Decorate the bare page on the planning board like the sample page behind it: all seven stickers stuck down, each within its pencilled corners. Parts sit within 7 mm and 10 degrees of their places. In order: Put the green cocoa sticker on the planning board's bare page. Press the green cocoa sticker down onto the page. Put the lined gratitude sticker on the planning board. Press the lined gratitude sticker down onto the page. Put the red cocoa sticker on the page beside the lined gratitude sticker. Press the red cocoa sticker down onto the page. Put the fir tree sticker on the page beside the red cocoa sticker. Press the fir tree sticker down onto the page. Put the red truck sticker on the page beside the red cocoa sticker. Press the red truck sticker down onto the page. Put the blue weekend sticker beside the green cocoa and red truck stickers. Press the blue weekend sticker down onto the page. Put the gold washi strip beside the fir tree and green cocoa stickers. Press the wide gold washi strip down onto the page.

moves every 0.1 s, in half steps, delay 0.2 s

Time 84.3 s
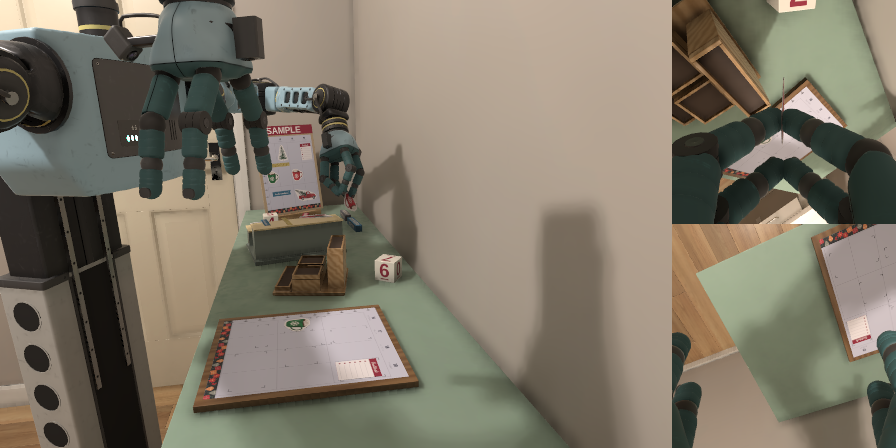C515 R473512344500600500524500597112t519434631i519566631m481566631r481434631e401450318 L505541466513586452583464458000t518504630i519493631m481494631r481505631e453498551

L504536355500466500500
L495542355500468500500
L489548359500468500500
L481554362500470500500
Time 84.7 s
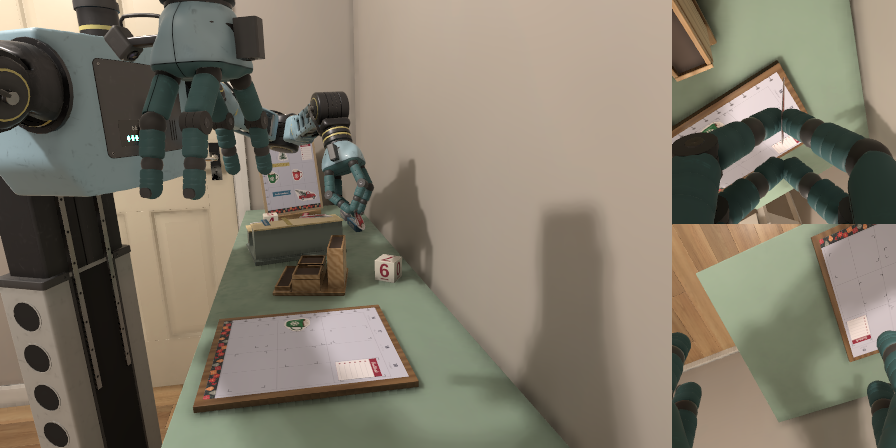C515 R473512344500600500524500597112t519434631i519566631m481566631r481434631e401450318 L508546443521587456590465475000t518504630i519493631m481494631r481505631e469517533

L475558365500470500500
L468564369500472500500
L462568372500474500500t500492497i500518490
L455572378500474500500
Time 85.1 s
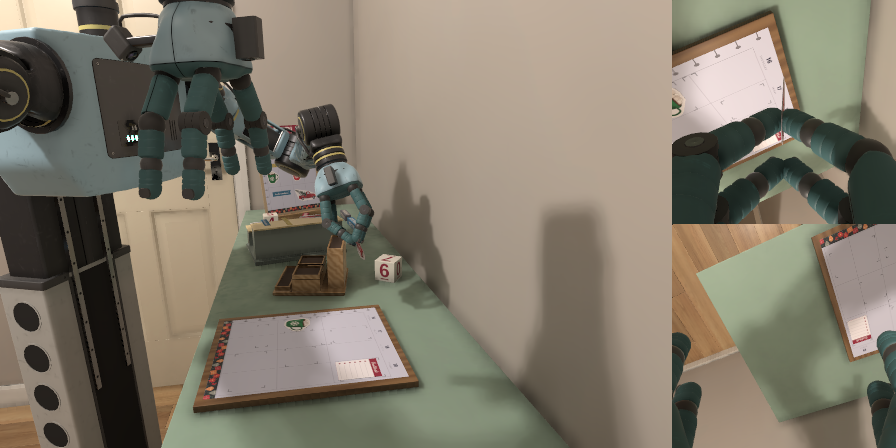C515 R473512344500600500524500597112t519434631i519566631m481566631r481434631e401450318 L506555420528587460594466491000t518504630i519493631m481494631r481505631e475528512

L449576382498476499500
L444576395498478499500e484530396
L440572413499482497500e493510414
L438560436e504494437
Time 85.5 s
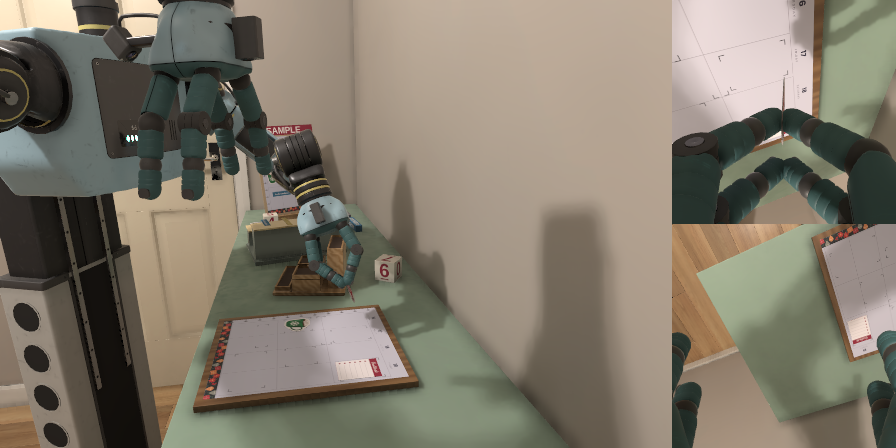C515 R473512344500600500524500597112t519434631i519566631m481566631r481434631e401450318 L500567401533588465594467505000t518504631i519493631m481494631r481505631e473536492

L436544462500494500500e509488460
L440530482497498510500e513484482
L448524492495500529500e511488496
L459522498494500539500
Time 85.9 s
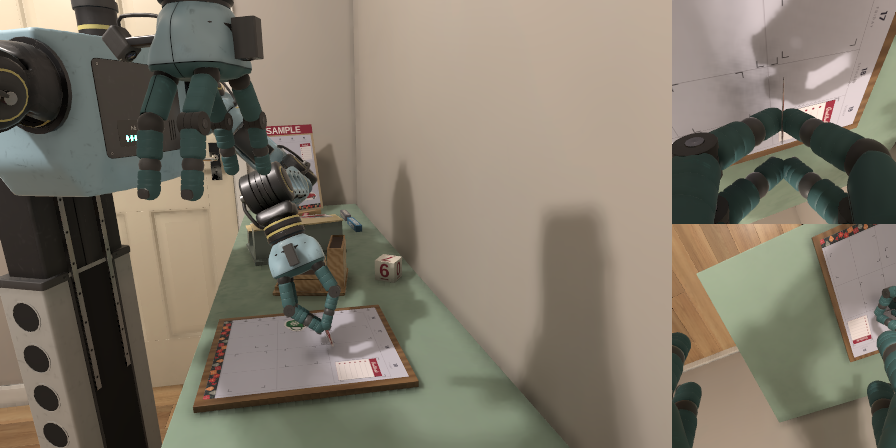C515 R473512344500600500524500597112t519434631i519566631m481566631r481434631e401450318 L490576390536587467593466512000t518504631i519493631m481494631r481505631e474534484

L474520498495500542500
L484514501497500534500
hold
L496502503
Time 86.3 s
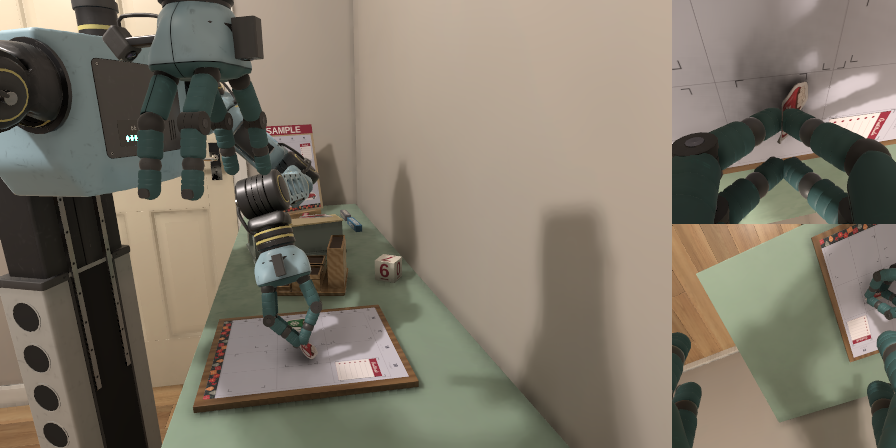C515 R473512344500600500524500597112t519434631i519566631m481566631r481434631e401450318 L484580389519592465598485513000t518504631i519493631m481494631r481505631e474534485

hold
hold
hold
hold
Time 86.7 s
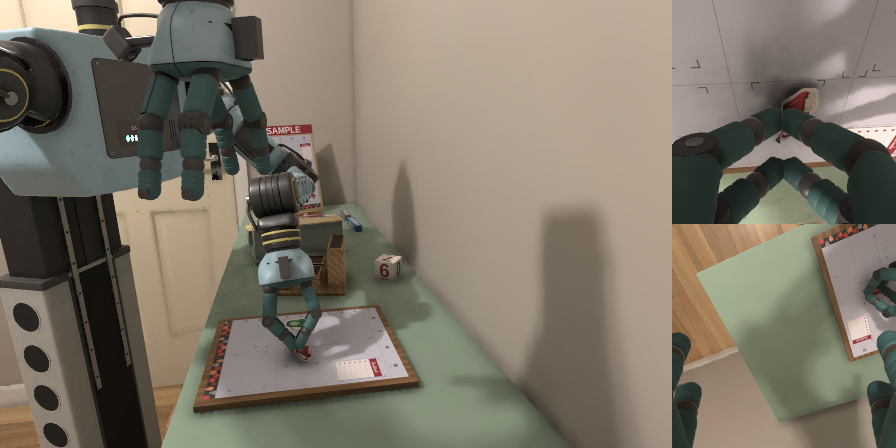C515 R473512344500600500524500597112t519434631i519566631m481566631r481434631e401450318 L483581389513593464599491513000t518504631i519493631m481494631r481505631e474534485

hold
L500500504
hold
hold
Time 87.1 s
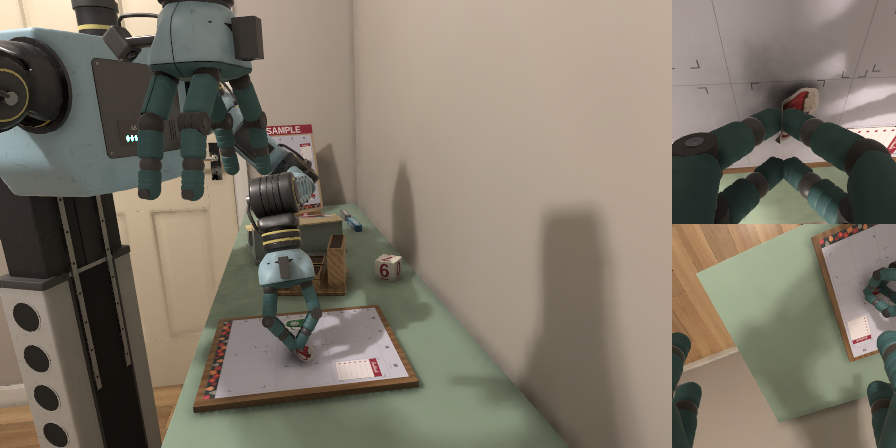C515 R473512344500600500524500597112t519434631i519566631m481566631r481434631e401450318 L483581389513593464599491513000t518504631i519493631m481494631r481505631e474534485

hold
L500504504497504514500
L500508504496506527500
L502512505495506538500
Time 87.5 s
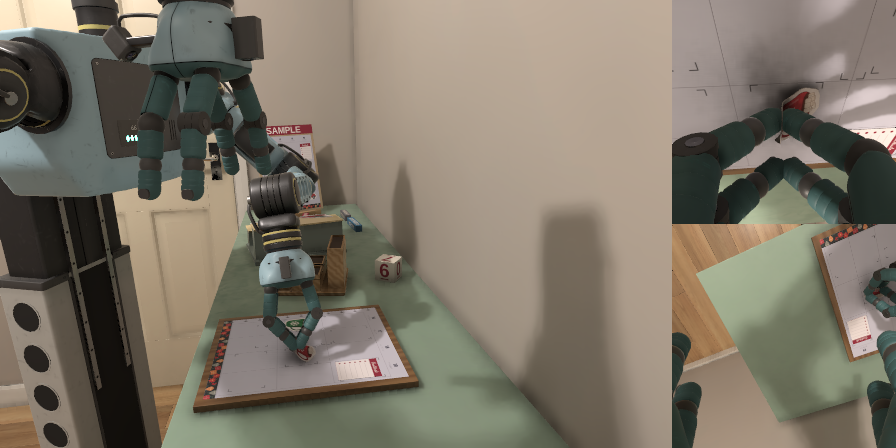C515 R473512344500600500524500597112t519434631i519566631m481566631r481434631e401450318 L483581389513593464599492513000t518504631i519493631m481494631r481505631e474534486

L505512504495504538500
L505512504495502533500
L503512504496500527500
L501512503498500517500
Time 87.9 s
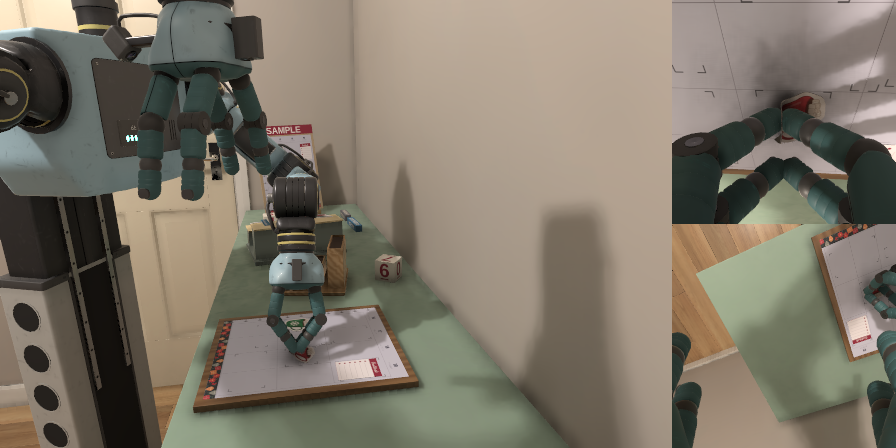C515 R473512344500600500524500597112t519434631i519566631m481566631r481434631e401450318 L483583390493592462599511510000t518504630i519493631m481494631r481505631e474534486

Lt501494498
hold
hold
Lt501495498i500521488
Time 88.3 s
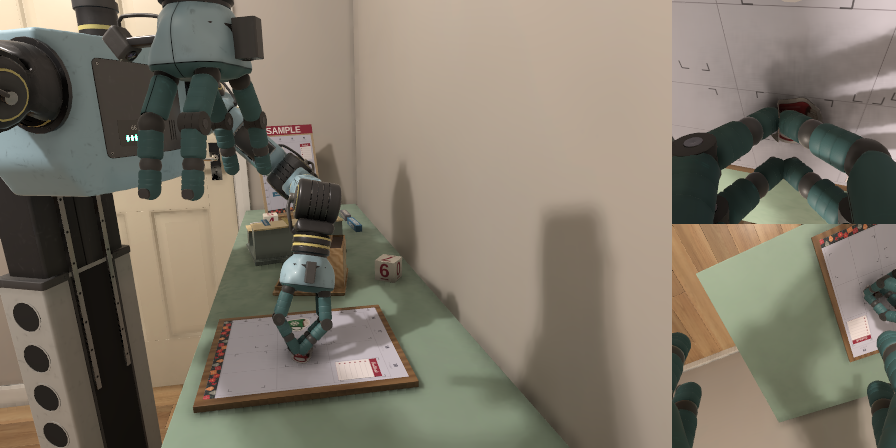C515 R473512344500600500524500597112t519434631i519566631m481566631r481434631e401450318 L484584390485591461597521510000t518503630i519491632m481494631r481505631e474535486

hold
Lt500499500i500497500m500501500r500501500
Lt500499500m500501500r500501500
Lm500501500r500499500
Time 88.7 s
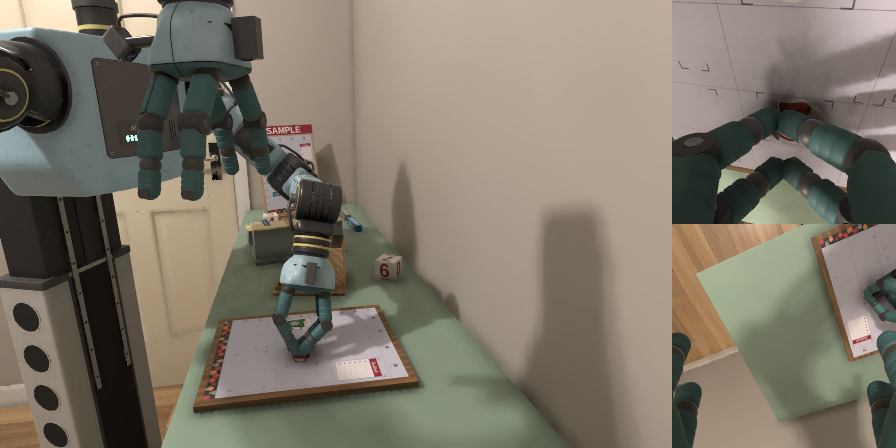C515 R473512344500600500524500597112t519434631i519566631m481566631r481434631e401450318 L484584390485591461597521510000t518503630i519491632m481494631r481505631e474535486

Lt500501500i500497499m500501499
Lr500498499
Li500497499
hold
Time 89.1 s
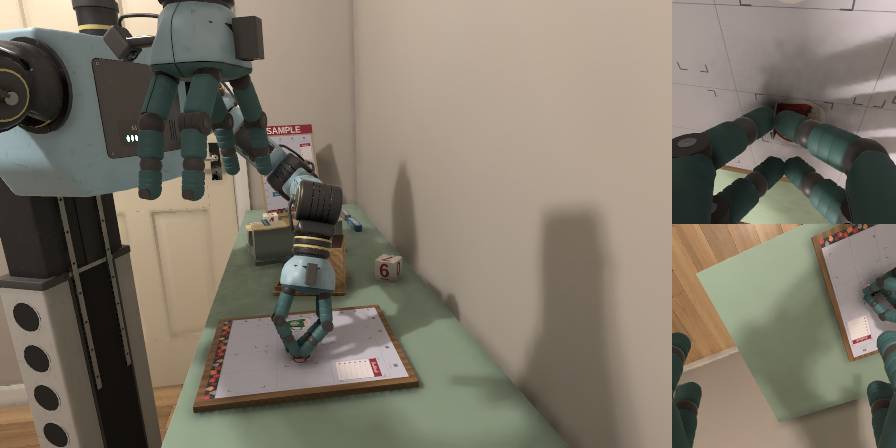C515 R473512344500600500524500597112t519434631i519566631m481566631r481434631e401450318 L484584390484591461597521510000t517502629i519487632m481493631r481507631e474535486

hold
hold
hold
Li500495500
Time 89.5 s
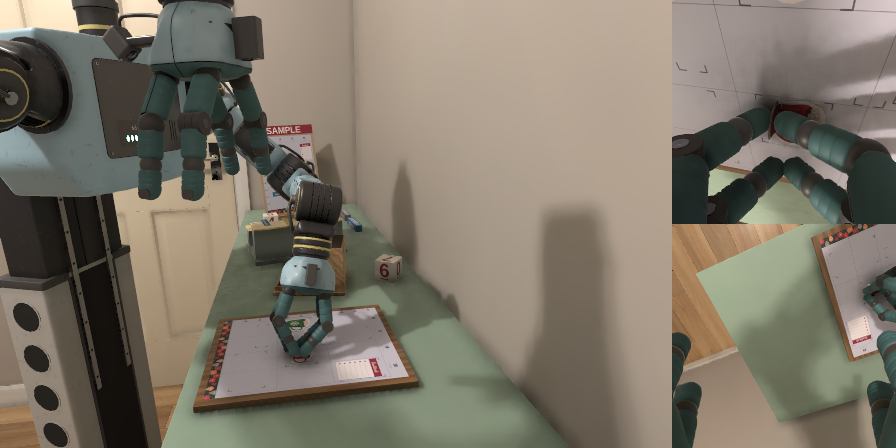C515 R473512344500600500524500597112t519434631i519566631m481566631r481434631e401450318 L484584390485591461597521510001t517502628i519485631m481493631r481507631e474535486

hold
hold
Li500495501
Li500494501
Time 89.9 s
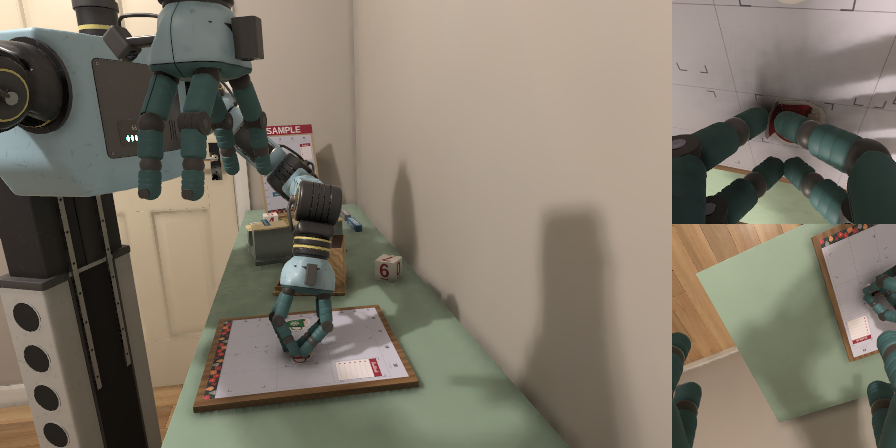C515 R473512344500600500524500597112t519434631i519566631m481566631r481434631e401450318 L484584390485591461597521510003t517502628i519482631m481493631r481507631e474535486

Li500493501
hold
Li500494501
Li500495500
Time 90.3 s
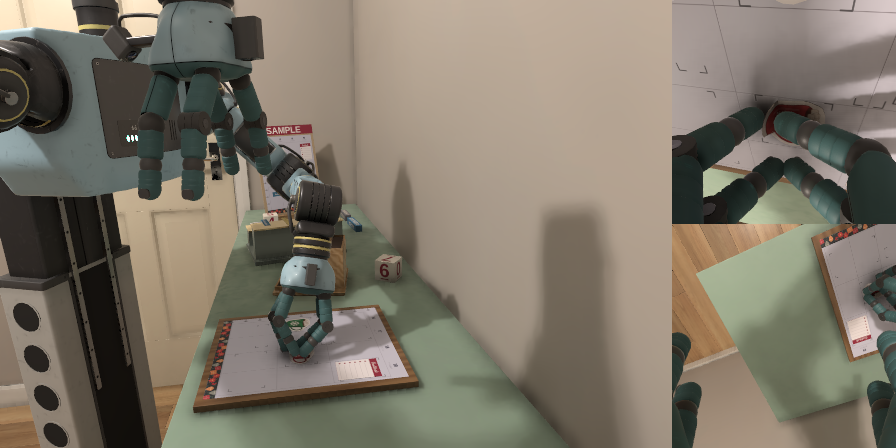C515 R473512344500600500524500597112t519434631i519566631m481566631r481434631e401450318 L484584390484591461597521510008t517502628i519477632m481493631r481507631e474535486

hold
Li500497499
L499496502501498498500
L498488504500496496500i500499500
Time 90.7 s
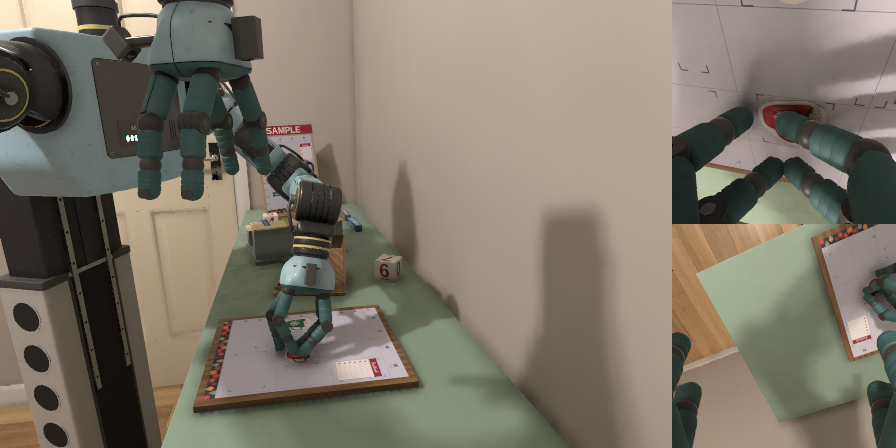C515 R473512344500600500524500597112t519434631i519566631m481566631r481434631e401450318 L484584390484591461597521510014t517502629i519472632m481493631r481507631e474535486

L503484504500494491500
L512486503501496489500
L519496502502498487500i500500499
L520506501501500489500
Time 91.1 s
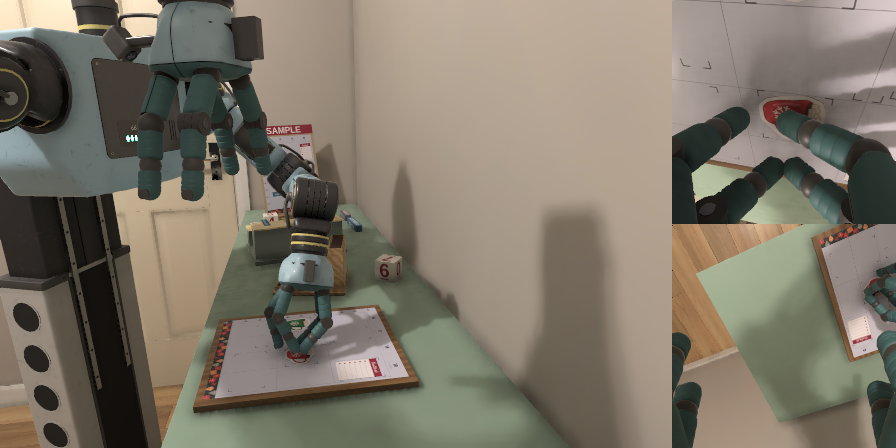C515 R473512344500600500524500597112t519434631i519566631m481566631r481434631e401450318 L484582390489591461598517512016t518503629i519471632m481493631r481507631e474534487

L513512500i500499499
L506514501500500496500
L502510501
L499506502501500494500
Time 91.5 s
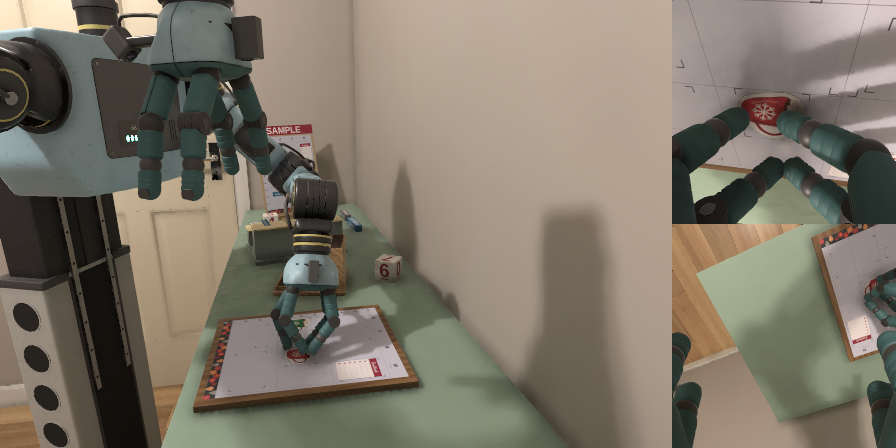C515 R473512344500600500524500597112t519434631i519566631m481566631r481434631e401450318 L487584390493592461598513512016t518503629i519470631m481493631r481507631e475534486

L496504503503500486500
L493502501504500473500
L492500503503500466500i500501500
L493498501503500470500
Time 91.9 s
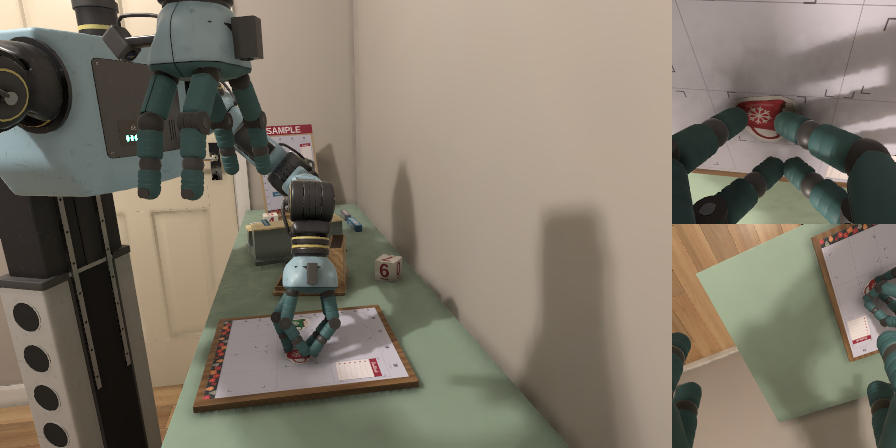C515 R473512344500600500524500597112t519434631i519566631m481566631r481434631e401450318 L487584390499593463599506512016t517502629i519470631m481493631r481507631e475534486

L495498502502500479500
L498494504503500486500
L499482502501500489500
L499464502501500489500
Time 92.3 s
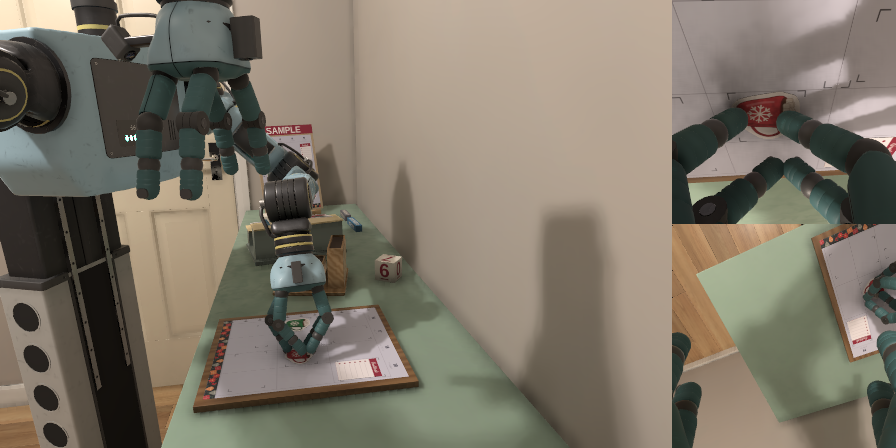C515 R473512344500600500524500597112t519434631i519566631m481566631r481434631e401450318 L486583390512593464599492512017t518503629i519470631m481493631r481507631e475534486

L496454503501500489500
L496464503
hold
hold
